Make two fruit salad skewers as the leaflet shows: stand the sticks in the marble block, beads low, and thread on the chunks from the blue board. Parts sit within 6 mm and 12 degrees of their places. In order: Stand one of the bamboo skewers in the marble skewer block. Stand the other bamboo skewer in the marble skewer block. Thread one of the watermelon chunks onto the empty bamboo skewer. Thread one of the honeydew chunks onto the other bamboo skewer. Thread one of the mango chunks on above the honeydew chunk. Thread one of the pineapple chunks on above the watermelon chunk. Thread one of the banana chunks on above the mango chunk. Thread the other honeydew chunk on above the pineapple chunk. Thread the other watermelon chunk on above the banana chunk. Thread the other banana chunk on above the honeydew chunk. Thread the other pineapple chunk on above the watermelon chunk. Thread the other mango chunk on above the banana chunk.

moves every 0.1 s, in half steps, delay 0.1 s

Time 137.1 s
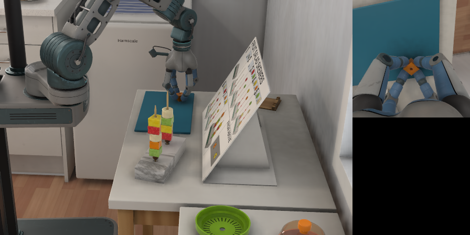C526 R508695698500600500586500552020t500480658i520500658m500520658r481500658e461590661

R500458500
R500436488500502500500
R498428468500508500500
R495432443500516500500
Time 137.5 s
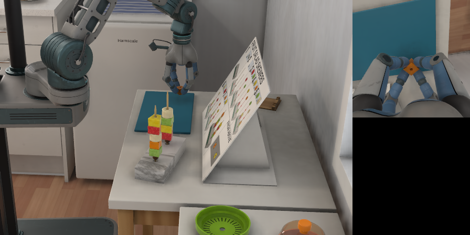C526 R508683695500600501587500549019t500481657i520500657m500519658r481500657e456585657

R492444420500520500500
R491450408498524500500
R492454402498526502500
R492454402500526502500
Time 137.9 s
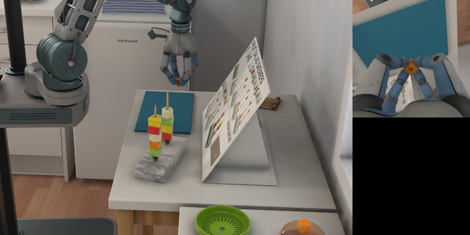C526 R506673679501600500593499536019t500481657i520500657m500519658r481500657e447580645

R492454404500524502500
R492452404500524500500
R494454404498526500500
R492454402498526502500
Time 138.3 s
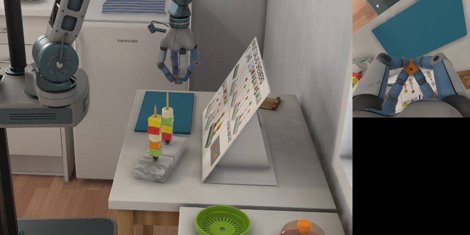C526 R505663658500600501598499518019t500481657i520500657m500519658r481500657e437577636

R492454404500526502500
R492454404500526500500
R492454402498526500500
R492456404498524502500e485506478
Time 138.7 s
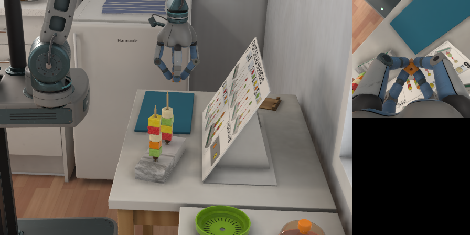C526 R503653637500600501600500499019t500481657i520500657m500519658r481500657e431575631

R494456404498524502500
R492462402500526500500
R494472403500526500500
R493488412498524500500
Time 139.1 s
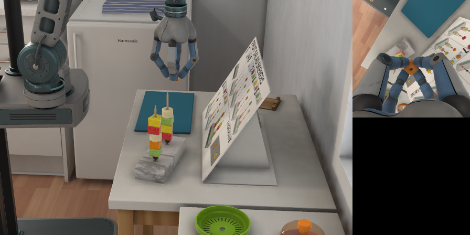C526 R501644616500600501598500480019t500481657i520500657m500519658r481500657e430576625

R494504433498518500500
R497512459498510500500
R500508482500504500500
hold
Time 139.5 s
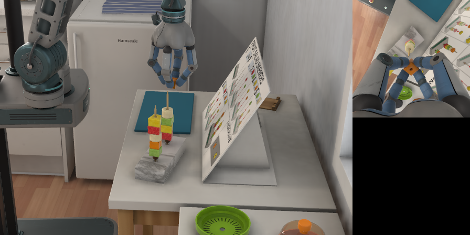C526 R500645604500600501595500469019t500481657i520500657m500519658r481500657e430577623

hold
R500500502498500500500
hold
hold
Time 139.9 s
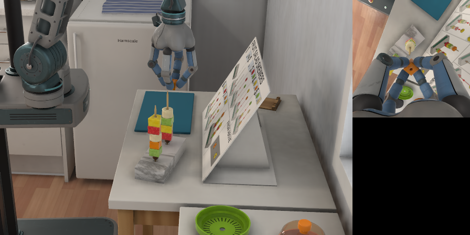C526 R500645603500600500595500469019t500481657i520500657m500519658r481500657e430577623

hold
R493502509
R486504518500502500500
R486506518
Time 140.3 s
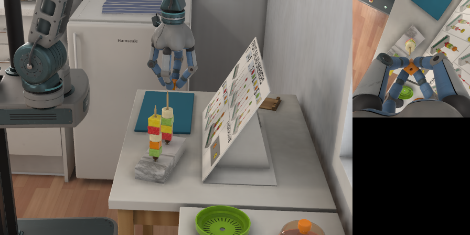C526 R499645605500600500595500469019t500481657i520500657m500519658r481500657e428577624

R491510511
R496516503
R498522502
R502530502
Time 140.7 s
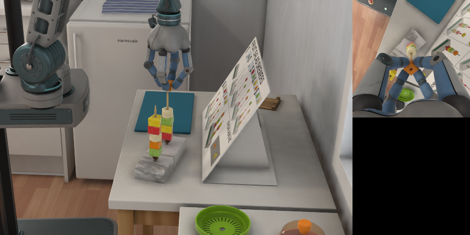C526 R497648607500600500595500468019t500481657i520500657m500519658r481500657e427576624

R501538504
R501546506
R501548508
R501540506
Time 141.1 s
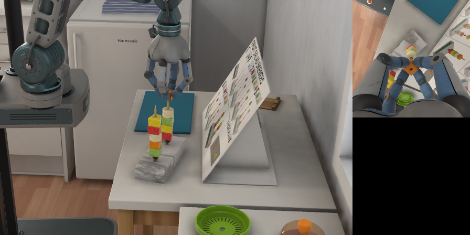C526 R497657608500600500595500468019t500481657i520500657m500519658r481500657e429577624

R502526502500500500500
R500512500
hold
Rt500504498r508500496
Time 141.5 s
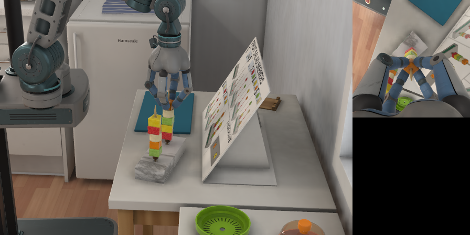C526 R497662608500600500595500468019t500481657i520500657m500519658r481500657e430577624

R500500500
hold
hold
Rt500503499i494500498m500494497r506500497
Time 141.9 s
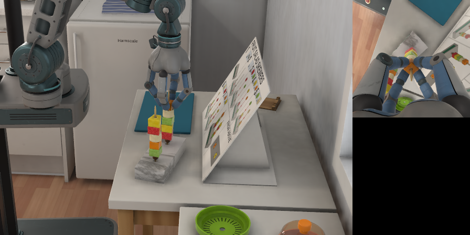C526 R497662608500600500595500468020t500480657i520500657m500519657r481500657e430577624

Rt500501499i498500499m500498499r502500499
Rt500499500i501500500m500501500r499500500
Rt500497500i503500500m500503500r497500500
Rt500495500i505500500m500505500r495500500
Rt500483500i518500500m500518500r483500500
Rt500485500i515500500m500516500
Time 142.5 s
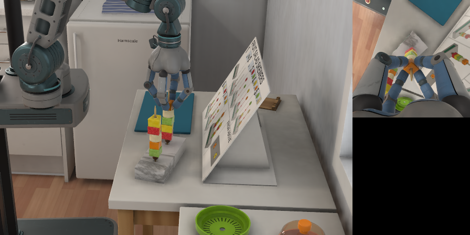C526 R497662608500600500595500468028t500476657i524500658m500523658r477500657e430577624

Ri511500500m500512500r488500500
Rt500497500
Rm500501500r499500500
R500496500
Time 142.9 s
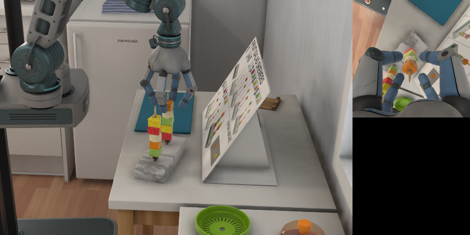C526 R497662608500600500595500468055t500463657i537500658m500537658r463500658e430577624

R500476500
R500450500
R498424500
R488412500
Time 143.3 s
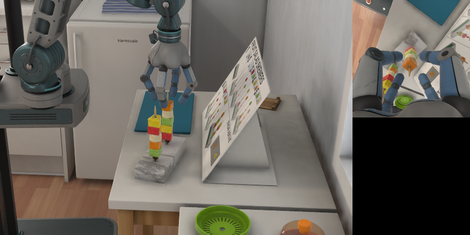C526 R497654608500600500595500468055t500463657i538500658m500537658r463500658e428576625

R459426503
R427448503
R409462505
R411470505
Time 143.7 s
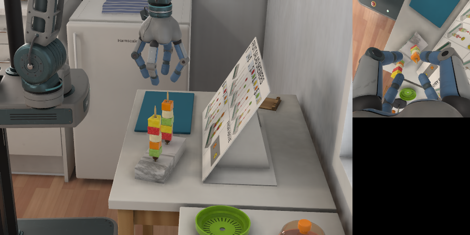C526 R487640609501600500595499468055t500463657i538500658m500537658r463500657e414574627

R429478505
R449486504
R474494501
R492498501
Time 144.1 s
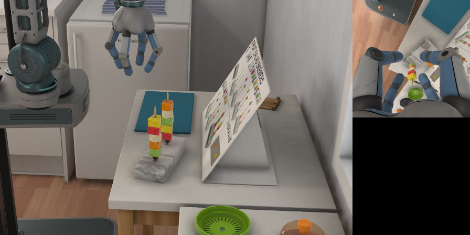C526 R472636610501600500595499468055t500463657i538500658m500537658r463500657e403574629

hold
hold
hold
hold
